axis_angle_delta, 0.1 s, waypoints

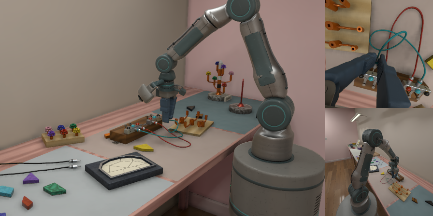R 480 40 68, 0 -5 -100, 7 100 -5, 8. Base. Camera -299 1431 604, 48 -83 -29, -86 -51 3

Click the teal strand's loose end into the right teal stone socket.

position: 0.4 0.0 -1.3; rotation: -0.15 0.89 0.43 1.2; gripper: 0.6
base: 0.0 0.0 0.0
